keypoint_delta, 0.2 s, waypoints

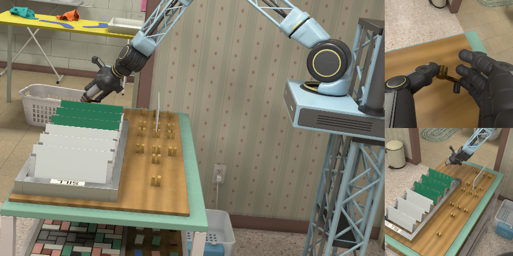R -335 591 2017, -60 70 39, 37 -19 91, 31, tips 0 -31 176, 30 26 178, 0 23 177, -30 33 179. Camera 679, 4 32 95, 99 -13 0

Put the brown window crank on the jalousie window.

R503490496523514507508524470t500513496i500496499m500496499r500488497
